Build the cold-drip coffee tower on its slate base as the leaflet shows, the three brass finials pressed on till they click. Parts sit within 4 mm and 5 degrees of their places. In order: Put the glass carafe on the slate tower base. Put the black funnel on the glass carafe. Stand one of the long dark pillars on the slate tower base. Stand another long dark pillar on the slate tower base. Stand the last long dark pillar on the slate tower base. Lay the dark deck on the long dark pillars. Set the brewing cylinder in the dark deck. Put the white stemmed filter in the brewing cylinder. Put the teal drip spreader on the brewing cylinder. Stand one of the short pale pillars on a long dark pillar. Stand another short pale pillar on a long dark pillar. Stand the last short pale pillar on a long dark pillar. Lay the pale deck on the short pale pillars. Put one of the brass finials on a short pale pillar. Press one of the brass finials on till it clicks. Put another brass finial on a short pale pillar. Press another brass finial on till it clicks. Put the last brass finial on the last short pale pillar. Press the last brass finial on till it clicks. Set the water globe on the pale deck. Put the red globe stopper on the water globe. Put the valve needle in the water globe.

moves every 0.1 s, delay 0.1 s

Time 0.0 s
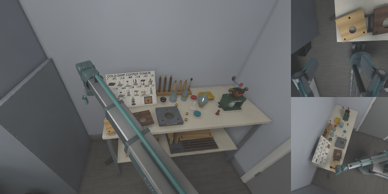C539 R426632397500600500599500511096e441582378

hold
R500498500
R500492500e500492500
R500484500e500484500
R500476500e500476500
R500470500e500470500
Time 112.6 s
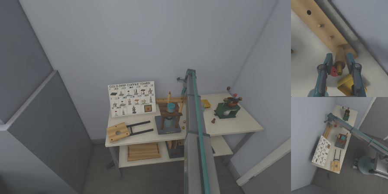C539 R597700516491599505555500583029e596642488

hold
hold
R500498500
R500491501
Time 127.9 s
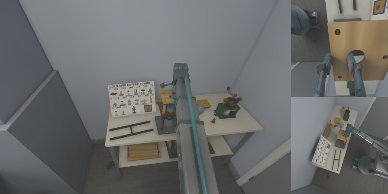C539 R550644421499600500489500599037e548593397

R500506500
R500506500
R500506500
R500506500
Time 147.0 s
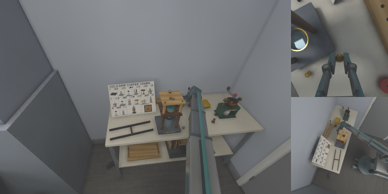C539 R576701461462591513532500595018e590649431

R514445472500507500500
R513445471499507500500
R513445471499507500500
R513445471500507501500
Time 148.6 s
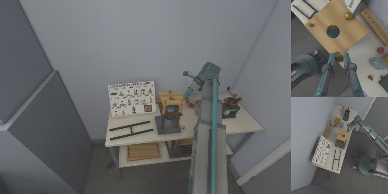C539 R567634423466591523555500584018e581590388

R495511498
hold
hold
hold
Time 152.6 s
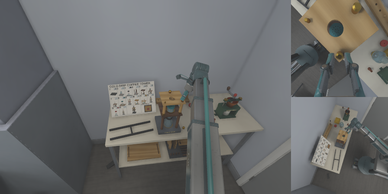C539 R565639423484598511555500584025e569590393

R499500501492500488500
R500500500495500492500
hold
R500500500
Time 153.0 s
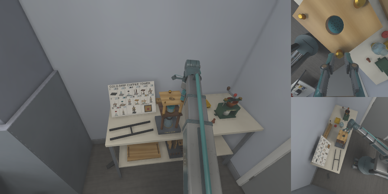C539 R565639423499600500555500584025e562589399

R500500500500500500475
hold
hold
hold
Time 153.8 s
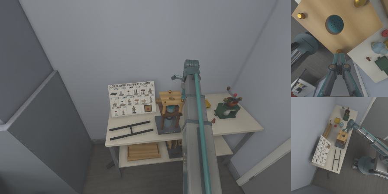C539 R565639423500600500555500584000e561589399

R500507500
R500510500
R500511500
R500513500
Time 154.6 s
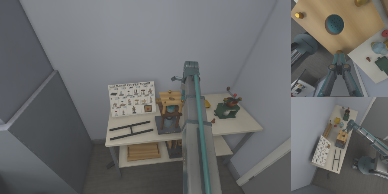C539 R565641424500600501555499584000e561591400

R500501501
R500499501
R499499500
hold
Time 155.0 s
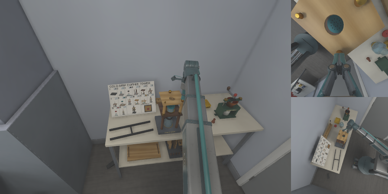C539 R565641423500600500555500584000e561590399

hold
hold
R502494499500500501500
R504490497501500502500
R511495492502500503500
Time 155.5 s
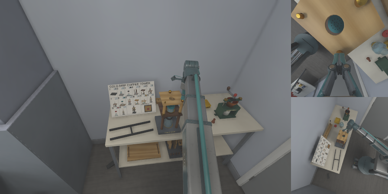C539 R565640423500600500555500584000e561590399

R518507487502500503500
R527523485503500504500
R531535488503501505540
R531544499503501504500
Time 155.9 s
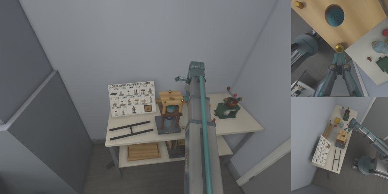C539 R570642419496600502555500584000e568591394

R527550511
R520554520
R514557521
R509560516
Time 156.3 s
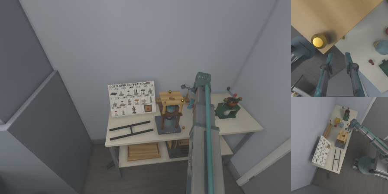C539 R580659421492600505556500583032e578606395

R505562509
R502563504501500500500
R501563501
R500563500
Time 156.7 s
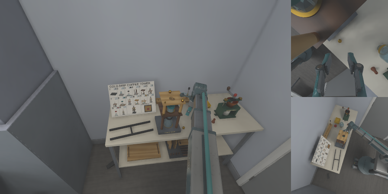C539 R583681426492600505555500583040e580625399

R500563499
R500561499500500501500
R500556499
R500544500
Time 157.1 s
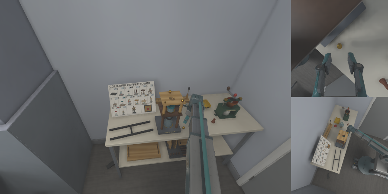C539 R583704426492599505555500583040e581644399

R500531500
R500517500
hold
hold
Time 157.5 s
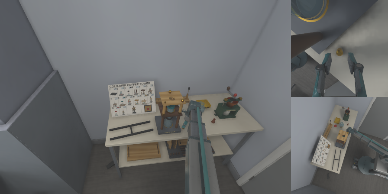C539 R583717426491599505555501583040e581656399

hold
R499508500
R499517501
R499521501
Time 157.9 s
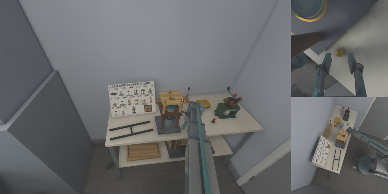C539 R583719426491599506555500583040e581656399

R500519500
R500512500
hold
R500501500
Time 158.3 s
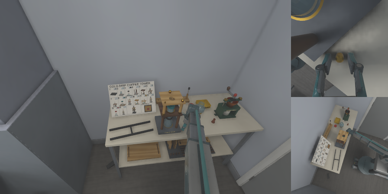C539 R582725426491599505555500583040e581662399

R500500500500500500469
hold
hold
hold
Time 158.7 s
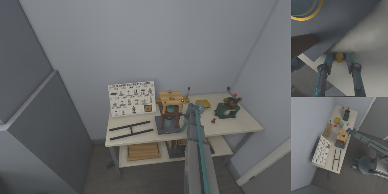C539 R582725426491599506555500583028e581662399

hold
hold
R500498500
R500490500
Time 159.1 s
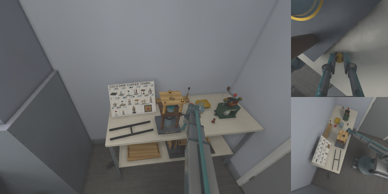C539 R582725426491599506555500583018e581662399

R500478500500501500500
R500462500500502500500
R500450500500503500500
R500441500500504500500
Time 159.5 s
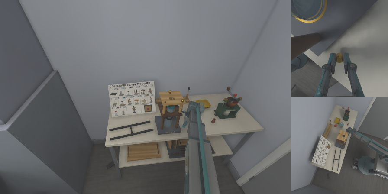C539 R583716426491599506557500582018e581657399

R500437500500505500500
R500435500500505500500
R500435500500504500500
R500435500500504500500
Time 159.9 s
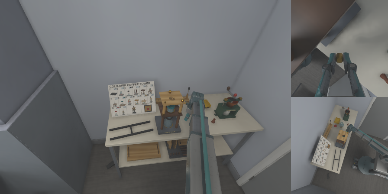C539 R583693426492599506561500579018e580638398

R500435500500505500500
R500435500500505500500
R500435500500505500500
R500435500500504500500
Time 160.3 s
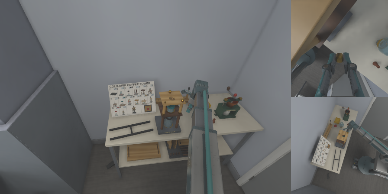C539 R583669426492599507566500575018e580618398

R498435500500504500500
R490438499500504501500
R480442496500505501500
R465452493499505500500
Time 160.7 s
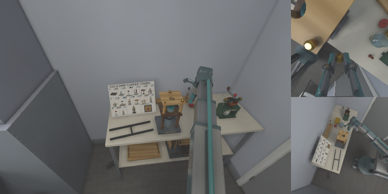C539 R581647425493599508570500572018e579598398

R453462490499505500500
R444474489500505500500
R439484489500507501500
R437494491500511501500
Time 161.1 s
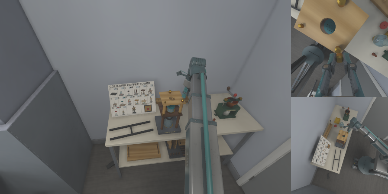C539 R564633422493599508574500567018e566585395

R436501493500514501500
R441506496500516500500
R449509497500515500500
R464512499500512500500
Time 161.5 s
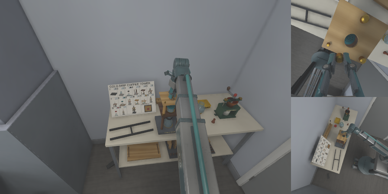C539 R542634420495599509585500553018e546585391

R479513500500508501500
R491509500
R497504500500502501500
hold
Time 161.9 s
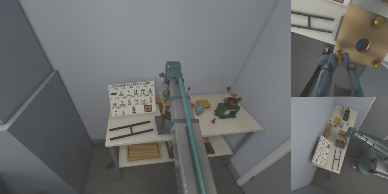C539 R534638419495599509589500545018e538588390

hold
R500500500
hold
R500502500
R500504500
R500506500
R500507500
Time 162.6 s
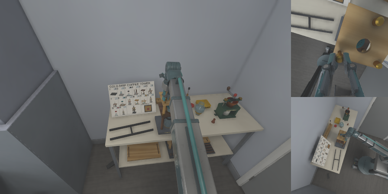C539 R534638419495599509590500544018e538589390

R500507500
R500507500
R500507500
R500507499
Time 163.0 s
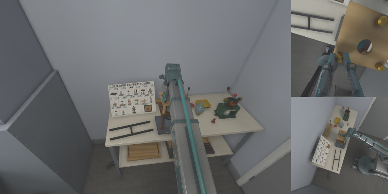C539 R534641419495599509590500545018e538591390

R500506499
R500506500
R500506500
R500506500
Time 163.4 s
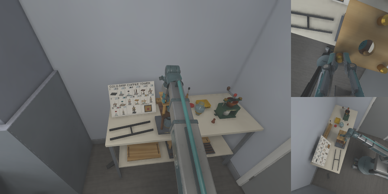C539 R534643419495599509590500545018e538593390

R500505500
hold
R500500500
hold
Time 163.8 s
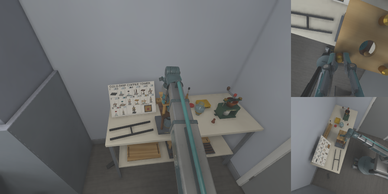C539 R534645419495599509590500545018e538594390

hold
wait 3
R500500500500500500510
R500500500500500500506
hold
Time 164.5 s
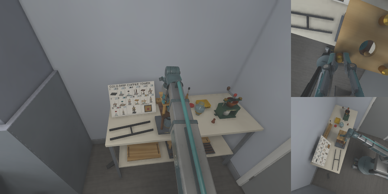C539 R534644419495599509590500545018e538594390

hold
R500499500
R500495500
R500490500
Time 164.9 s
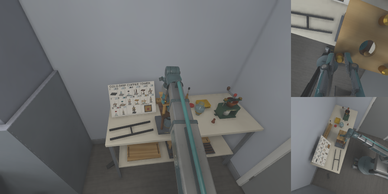C539 R534644419495599509590500545024e538594390

R500488500
R500489500
R500493500
hold
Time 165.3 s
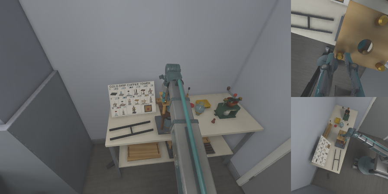C539 R534640419495599509590500545024e538591390

hold
R500500500500500500475
hold
hold
hold
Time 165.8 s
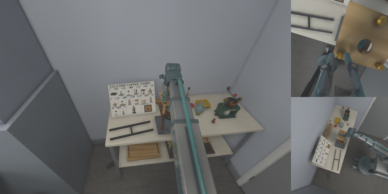C539 R534640419495599509590500545022e538590390

hold
hold
R500501500
R500504500
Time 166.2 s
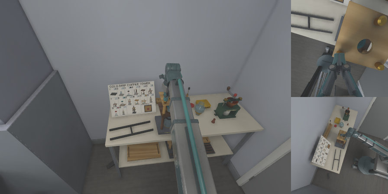C539 R534640419495599509590500544000e538590390

R500507500
R500508500
R500510500
R499513501
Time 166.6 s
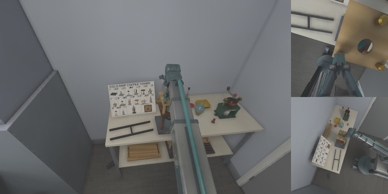C539 R534641419495599510590500544000e538591390

R499515501
hold
R500513501
R500506501
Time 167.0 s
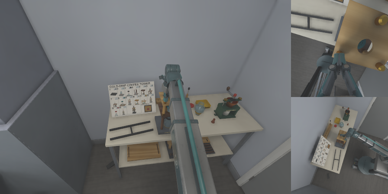C539 R534641420495599510590500544000e537592391

R500500501
R499498501
hold
hold
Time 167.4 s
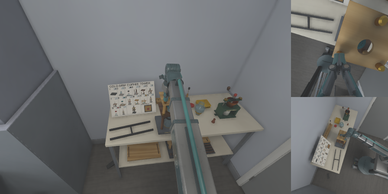C539 R534641419495599509590500544000e538591390

hold
hold
R503493501500501500500
R507487504500503500500
R517486510500505500500
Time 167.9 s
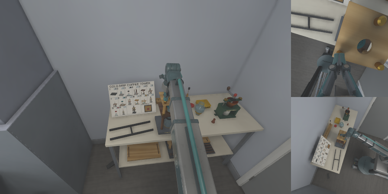C539 R535639419495599509590500544000e538590390

R528490517500506500500
R540493525500508500500
R549494530500509500540
R553495532500510500540
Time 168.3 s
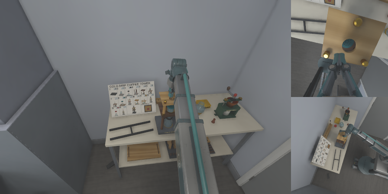C539 R545635426496599510593501536000e545587395

R554497533500510499540
R554500532500511499540
R555504532500511499540
R555509531500511500540
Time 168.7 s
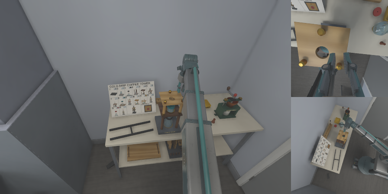C539 R565635438497599510597500524027e560585407

R555514530500510500540
R553520528500509500500
R551525527501507499500
R549531525501506499500
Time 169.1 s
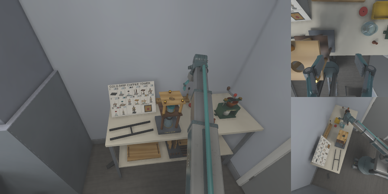C539 R584640448498599510599501512073e577588418

R547535523500505499500
R544540520500505500500
R542544519500505500500
R539546517501505500500
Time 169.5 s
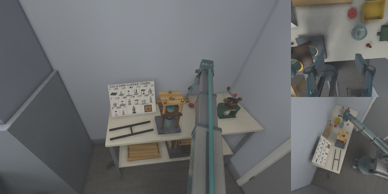C539 R601653456499599510600500506073e592599426

R538547516500505499500
R538548516500505499500
R538548516500505499500
R536546515500504500500
